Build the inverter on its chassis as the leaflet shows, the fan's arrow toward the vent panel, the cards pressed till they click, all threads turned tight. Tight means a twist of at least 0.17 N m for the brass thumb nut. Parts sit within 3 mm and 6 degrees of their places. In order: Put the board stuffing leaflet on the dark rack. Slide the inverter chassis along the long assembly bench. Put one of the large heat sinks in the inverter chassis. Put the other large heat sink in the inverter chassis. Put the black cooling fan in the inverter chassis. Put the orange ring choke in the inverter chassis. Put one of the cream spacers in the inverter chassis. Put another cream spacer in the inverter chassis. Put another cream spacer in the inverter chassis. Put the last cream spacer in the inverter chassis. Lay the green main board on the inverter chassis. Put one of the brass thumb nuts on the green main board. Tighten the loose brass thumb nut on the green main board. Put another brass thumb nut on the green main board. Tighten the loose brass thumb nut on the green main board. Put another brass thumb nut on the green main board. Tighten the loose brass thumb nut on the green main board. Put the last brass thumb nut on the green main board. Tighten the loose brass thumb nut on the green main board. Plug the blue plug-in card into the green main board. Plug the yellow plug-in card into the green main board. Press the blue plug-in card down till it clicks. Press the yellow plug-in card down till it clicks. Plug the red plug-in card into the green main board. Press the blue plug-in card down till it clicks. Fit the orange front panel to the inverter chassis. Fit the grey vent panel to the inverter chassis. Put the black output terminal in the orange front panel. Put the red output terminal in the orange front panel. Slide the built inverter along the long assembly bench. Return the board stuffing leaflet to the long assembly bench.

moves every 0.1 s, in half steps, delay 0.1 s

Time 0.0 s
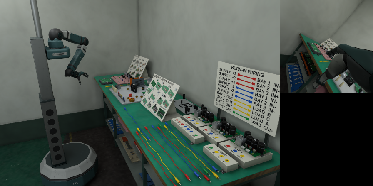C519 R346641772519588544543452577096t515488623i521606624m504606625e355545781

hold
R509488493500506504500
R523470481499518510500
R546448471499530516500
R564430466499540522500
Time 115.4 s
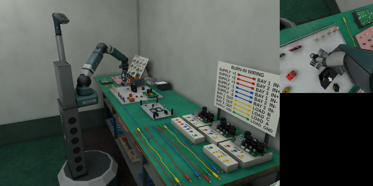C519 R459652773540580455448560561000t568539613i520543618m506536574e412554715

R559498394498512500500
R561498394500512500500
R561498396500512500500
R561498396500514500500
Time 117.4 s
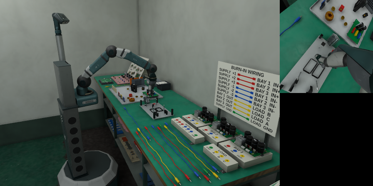C519 R523653658517579442482561577000t555551615i520537614m506536574e443559666

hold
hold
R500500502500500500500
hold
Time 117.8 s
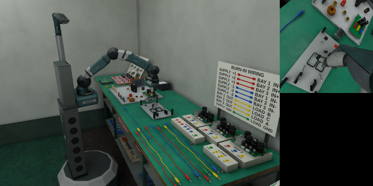C519 R525654655517579442483561577000t555551615i520537614m506536574e443560665

hold
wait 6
Rt500496501i500504502
Rt501493502
Rt501493502
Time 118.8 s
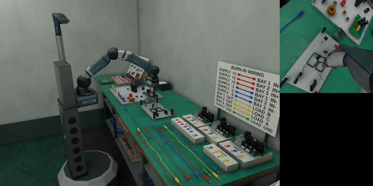C519 R525654655517579442483561577000t555550615i520539615m506536574e443560665

Rt501493501
Rt501493501
Rt501492501
Rt501492501
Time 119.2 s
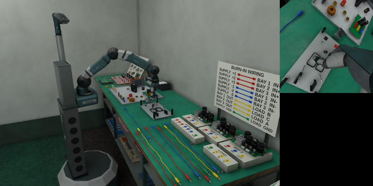C519 R525654655517579442483561577000t556541617i520541616m506536574e443560665

hold
Rt501497500
hold
hold
R501506520500502500500t508499498
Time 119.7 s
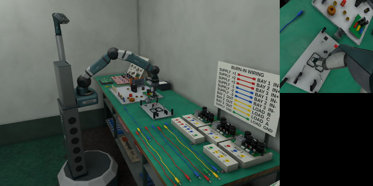C519 R525654655517579442483561577000t557534617i520541616m506536574e443560665

R501512542500504502500
R501518570500504502500t508500497
R502524586500506502500t507501496
R502526594500508502500t507501496
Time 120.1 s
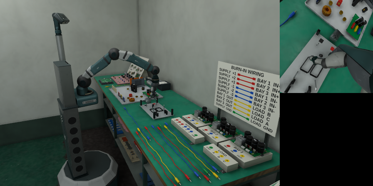C519 R525657666515580441484560578000t566534615i520541616m506536574e444561669

R502526592500508502500t507501496
R501526578500506502500t507501496
R500524562500504502500t507502495
R501520542t506502495
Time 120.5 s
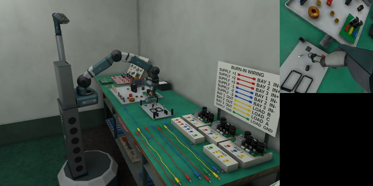C519 R526663685510580441487560579000t576535609i520541616m506536574e448568679

R500514526500502500500t506502495
R499506512t506502495
hold
hold
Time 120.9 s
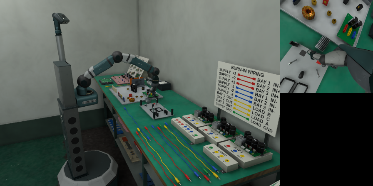C519 R526665689509580441488560579000t582538603i520541616m506536574e449569681

hold
hold
Rt507486495
Rt503498498
hold
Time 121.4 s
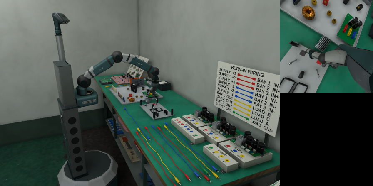C519 R526665689509580441488560579000t588531600i520541616m506536574e449569681

hold
Rt499503500
hold
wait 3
R491510521
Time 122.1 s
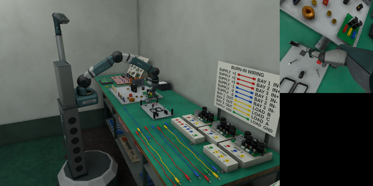C519 R526665689509580441488560579000t586537600i520541616m506536574e449569681

R481518541500500502500
R476528553
R479534549
R486538531
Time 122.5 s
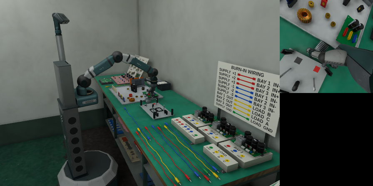C519 R521670698509580440488560579000t586537600i520541616m506536574e448570686

R493538512
R496534502
R496528500
R496516500
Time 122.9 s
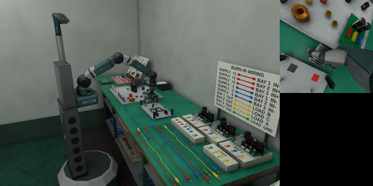C519 R520677700509580440488560579000t586537600i520541616m506536574e450573687

hold
hold
hold
Rt495487506
Rt492494507
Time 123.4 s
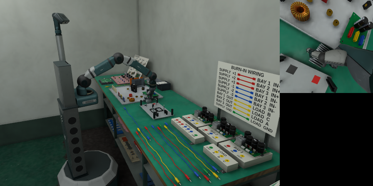C519 R520678699509580440488560579000t586537600i520541616m506536574e450573687

Rt485515506
Rt485517505
Rt484516505
Rt483513505
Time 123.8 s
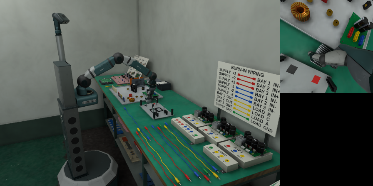C519 R520678699509580440487560579000t576538607i520542617m506536574e450573687

Rt480513506i501499498
Rt478513507
Rt480512507
Rt483511506
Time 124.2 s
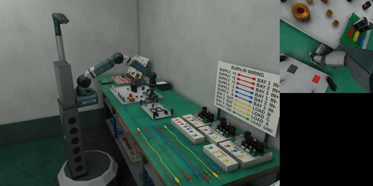C519 R520677699509580440488560579000t577536608i521544617m506536574e450573687

Rt483513506
hold
R500502500
R500496500
R498486498500502500500
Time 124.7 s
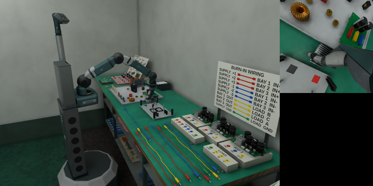C519 R520677699509580440488560579000t578534608i521543616m506536574e450573687

R495472490500512500500
R491460477500524500500
R487448461500542500500
R483440447500556500500
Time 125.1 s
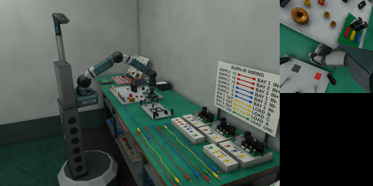C519 R518671696502580440498560580000t577535609i522545617m506536574e447567684

R482438441500562500500
R480440441500562502500
R480450441500562502500
R480460441500562500500
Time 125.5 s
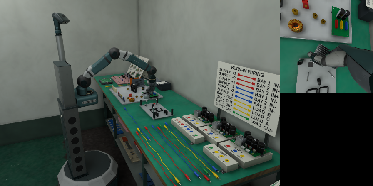C519 R513658684475580445533560573000t577535609i522545617m506536574e442559676

R482474441500564500500
R480486441500564500500
R480496441500562502500
R480498441500562502500
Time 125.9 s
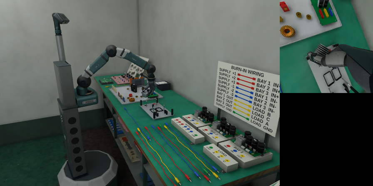C519 R509654674456580459559560554000t577535609i522545617m506536574e439555670

R480500439500562500500
R478500438500562500500
R476498440500562500500
R478498442500564500500
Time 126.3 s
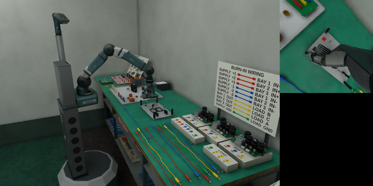C519 R503654660441579487577561518000t577535609i522546617m506536574e435551662

R476500440500564500500
R476500440500562500500
R476502440500562500500
R476506442500562500500
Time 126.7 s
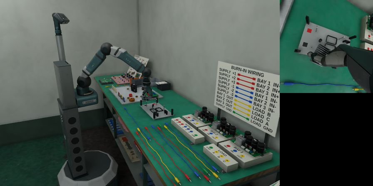C519 R499654650440580511578561485000t577535609i522546617m506536574e432549657

R474514444500560500500
R474522444500558500500
R474534444500558500500
R473542446500558500500
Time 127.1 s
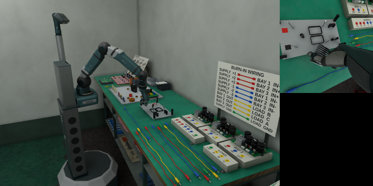C519 R493658638453579539561561449000t577535609i522546617m506536574e428548650

R473546448500558500500
R473546450500556500500
R477540454500550498500
R481534461498542498500
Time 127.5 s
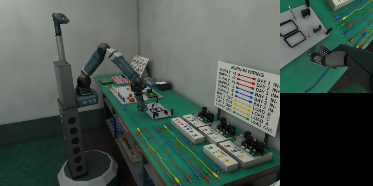C519 R489666628470579553538561430000t577535609i522546617m506536574e428549645

R484526473500532500500
R489516483500520500500
R497506492
R498502498500502500500
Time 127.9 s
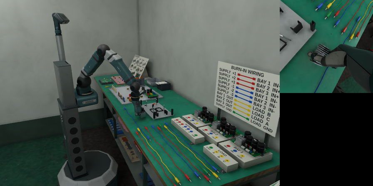C519 R486672622485580559519561423000t577535609i522546617m506536574e428551641

R500500500
hold
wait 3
R500508500498500498500
R500518500
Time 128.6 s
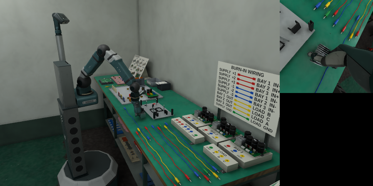C519 R486672622485580559519561423000t577535609i522546617m506536574e429551641

R500520500
R500518500
R500512500
R500510500
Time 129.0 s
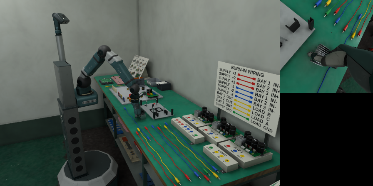C519 R486676622485580558520560423000t577535609i522546617m506536574e430552640

hold
hold
hold
Rt495496504i499498500
Rt503489500
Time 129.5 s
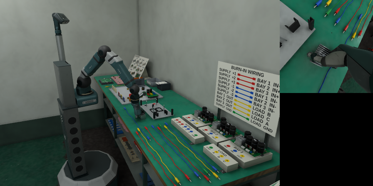C519 R486677622486580558520560422000t577534609i521543616m506536574e430553640

hold
R498502502500500500500t504496497
R498500500500500500500t505497496
R500500500t506499496
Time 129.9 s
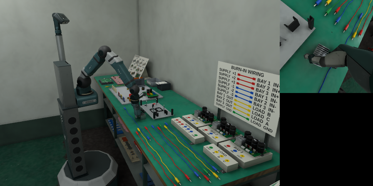C519 R486677622486580558520560422000t580524608i520541616m506536574e431553640

Rt506499496
Rt506501496
Rt506502495
Rt506502494
